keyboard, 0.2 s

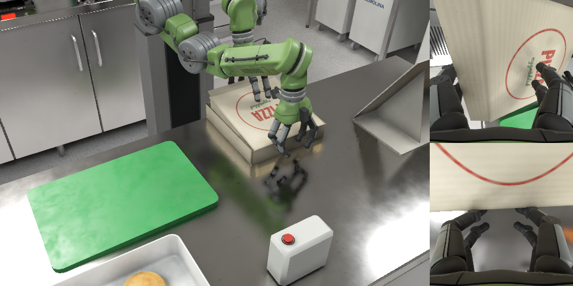R 205 733 887, 10 99 -5, 87 -7 50, 48, tips 18 -32 146, 18 32 147, -18 32 146, -18 -32 146. L 103 705 1106, 15 95 -28, 47 -32 -82, 126, tips 18 68 146, 18 -74 144, -18 -74 144, -18 69 147. Base. Camera 780, 0 63 77, 100 0 0

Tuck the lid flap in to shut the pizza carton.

R> x1 thumb 1 -1 1 index 0 -1 0 L> d3 r7 s6 i1 x14 index 0 2 0 middle 0 3 0
